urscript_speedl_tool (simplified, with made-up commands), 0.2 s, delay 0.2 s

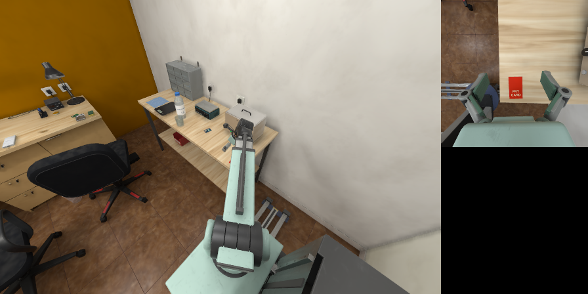R 54 681 671, -32 91 27, 64 0 76, 96. Camera 806, 0 72 70, 100 0 0

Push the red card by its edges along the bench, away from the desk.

speedl(in_tool([0.000, 0.000, -0.003, 0.00, 0.00, 0.00]), a=5)
rq_move(0)
